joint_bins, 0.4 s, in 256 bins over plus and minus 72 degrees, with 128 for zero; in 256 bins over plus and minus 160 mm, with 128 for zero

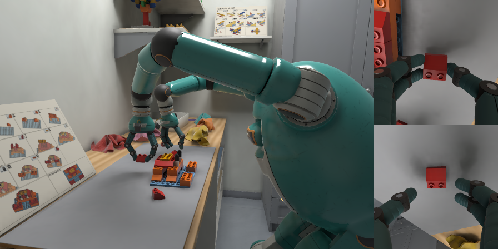R joints 112 70 -85 104 100 -92 90, 473 -243 59, -20 -15 -97, 83 -55 -8, 53, tips 0 -36 145, 12 35 146, -12 35 146. L joints 138 33 -112 80 -61 65 68, 548 -6 70, 1 1 -100, 100 8 1, 27, tips 0 22 145, 12 -22 146, -12 -23 146. Torso joints 364. Base. Camera 259 883 338, 14 -98 -16, -99 -14 1

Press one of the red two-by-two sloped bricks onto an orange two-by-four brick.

128 128 128 128 128 128 128 108 128 128 128 128 128 128 128 128 128 146 130 132 155 133 126 147 24 128 128 128 128 129 128 128 128 128 128 128 128 128
